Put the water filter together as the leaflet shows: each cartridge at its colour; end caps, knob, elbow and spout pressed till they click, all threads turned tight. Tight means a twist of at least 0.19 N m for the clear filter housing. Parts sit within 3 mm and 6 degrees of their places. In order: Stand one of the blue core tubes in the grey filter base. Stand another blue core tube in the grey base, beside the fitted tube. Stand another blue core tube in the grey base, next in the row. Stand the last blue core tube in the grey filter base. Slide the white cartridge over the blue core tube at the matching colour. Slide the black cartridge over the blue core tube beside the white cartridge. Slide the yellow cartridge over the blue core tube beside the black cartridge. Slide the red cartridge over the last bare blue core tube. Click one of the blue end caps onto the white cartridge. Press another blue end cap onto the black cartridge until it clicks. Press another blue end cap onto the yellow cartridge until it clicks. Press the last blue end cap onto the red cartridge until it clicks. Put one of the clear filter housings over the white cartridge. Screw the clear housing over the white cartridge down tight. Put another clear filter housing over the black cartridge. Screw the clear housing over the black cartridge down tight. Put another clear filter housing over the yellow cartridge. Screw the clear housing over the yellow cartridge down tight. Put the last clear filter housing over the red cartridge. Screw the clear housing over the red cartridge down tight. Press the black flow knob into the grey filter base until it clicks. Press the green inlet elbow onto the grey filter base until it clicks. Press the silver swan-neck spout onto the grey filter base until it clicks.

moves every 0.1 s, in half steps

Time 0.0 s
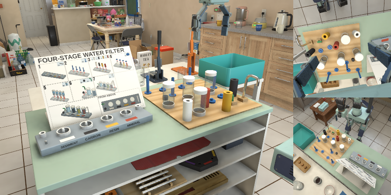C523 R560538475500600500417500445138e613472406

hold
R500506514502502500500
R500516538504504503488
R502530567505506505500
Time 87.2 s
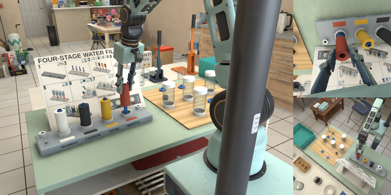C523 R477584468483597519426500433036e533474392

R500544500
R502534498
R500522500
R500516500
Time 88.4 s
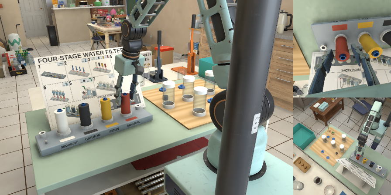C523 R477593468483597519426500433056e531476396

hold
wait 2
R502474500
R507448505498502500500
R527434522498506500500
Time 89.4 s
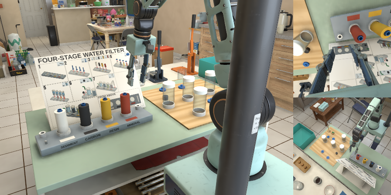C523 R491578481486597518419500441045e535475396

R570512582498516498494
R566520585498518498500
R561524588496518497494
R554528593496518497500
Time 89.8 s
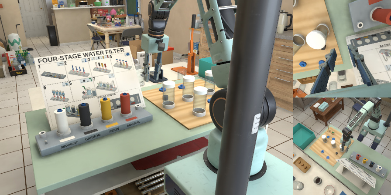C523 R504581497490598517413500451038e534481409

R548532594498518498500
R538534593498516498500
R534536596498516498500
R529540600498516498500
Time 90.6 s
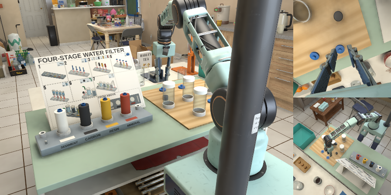C523 R519598541496599513403500474034e532515446

R506528539502506500500
R503514519
hold
R500498502
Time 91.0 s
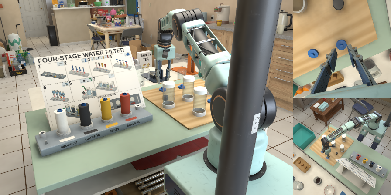C523 R520602546497599513403500476034e533523450

hold
hold
R500514502500502500500
R499528504
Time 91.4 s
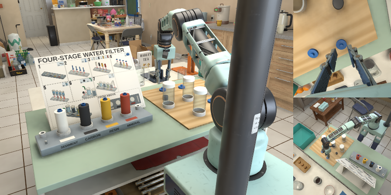C523 R520603547497599514403500477034e533523450

R499536504
R500532502
R500524500
R500518500
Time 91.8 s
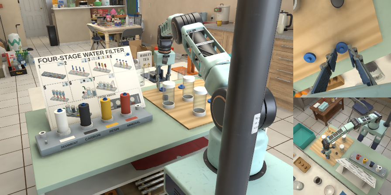C523 R520610547497599514403500477034e532526452

hold
hold
R500500500500500498466
hold
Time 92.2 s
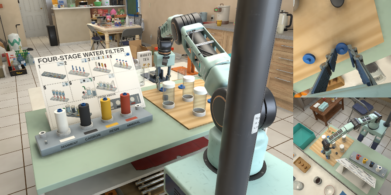C523 R520611547497599514403500477033e532526452

hold
hold
hold
hold
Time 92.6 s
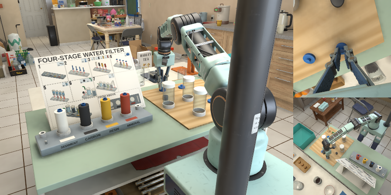C523 R520611547497599514403501477012e532526452

hold
hold
R498480490498498502500
R492458474498496500500
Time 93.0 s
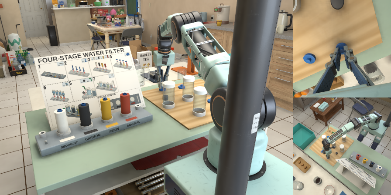C523 R520608546497599513403500476012e532525451

R482444447500492500500
R472448419500486500500e478398432
R468452406500484500500e479402424
R465456401498486500500e488412423
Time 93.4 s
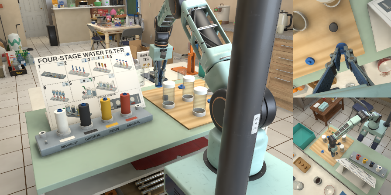C523 R513597528495599514406500467012e529504437

R464460403496486497500e495428428
R462464405496484497500e499438429
R458464404498484500500e501442427
R456464406498484500500
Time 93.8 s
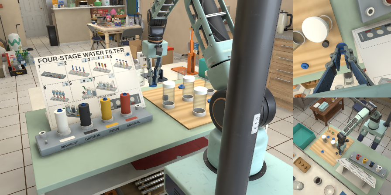C523 R505589507494599514410501456012e528488420

R452468408496482499500
R445468409496482499500
R443468412498484500500
R440470414498484500500
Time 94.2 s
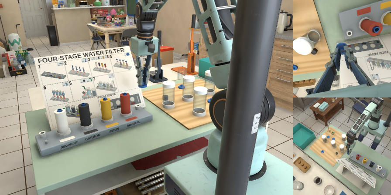C523 R493582487493599512417501444012e530480405

R436472415498482500500
R430474418498482500500
R425474422498482500500
R420476427498482500500
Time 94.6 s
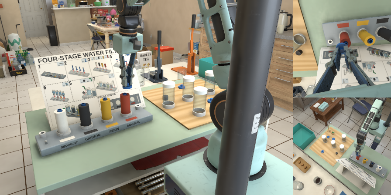C523 R477576469492599511425501434012e531476395

R420478431498484500500
R415480434500484500500
R412482438500482500500
R406484439500482500500
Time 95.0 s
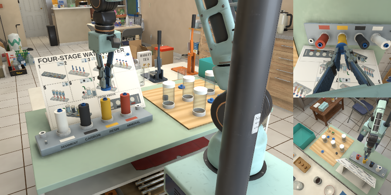C523 R458571454491599510435502424012e527476391

R408490443500484502500
R405494447500484502500
R403498449500482502500
R403504449500482500500
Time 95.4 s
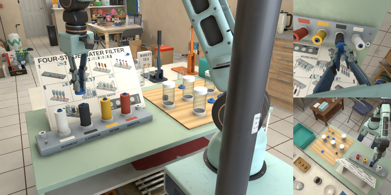C523 R437570443490599508445501417012e519479392

R410516454500484502500
R421528462500488502500
R449534476500492502500
R476532488500496502500
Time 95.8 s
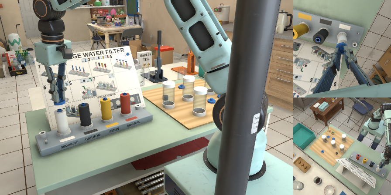C523 R423577435489599507452501412012e508485394

R492520497500498502500
R498510500
hold
hold
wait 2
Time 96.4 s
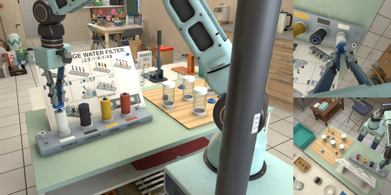C523 R422579435489599507452501412012e507485394

R500508500
R502516502500498500500
R502518502
R500512500
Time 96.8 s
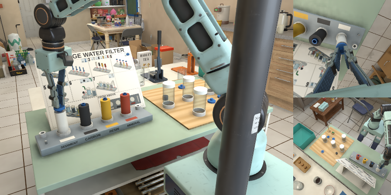C523 R422581435489599507453501412012e506486395

R500510500
R500508500
R500506500
hold
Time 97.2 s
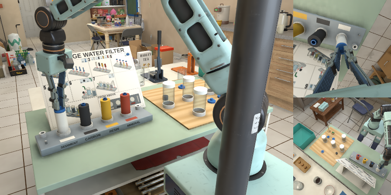C523 R422583435489599507453501412012e506486395

hold
R500510500
R500518502
R498524502
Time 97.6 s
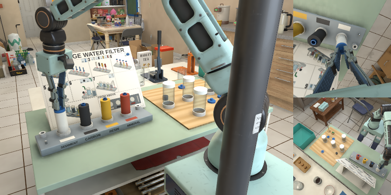C523 R422583435488599508453501412012e506486395

R498530502
R500532502
R500534500
R500534500
hold
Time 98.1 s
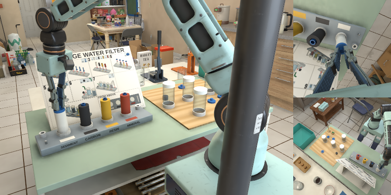C523 R422583435487599508453501412012e506486395

hold
R502524500
R502512500
R502506500
R502500500
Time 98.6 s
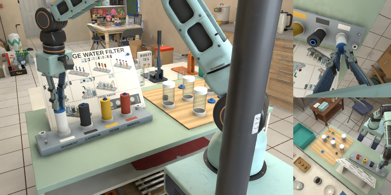C523 R422583435488599507453501412012e506486395

R502492500
R500484500
hold
hold
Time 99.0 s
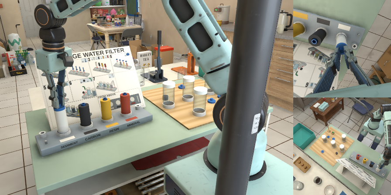C523 R422581435488599507453501412012e506486395

hold
R500506502
R500512502500500502517
hold
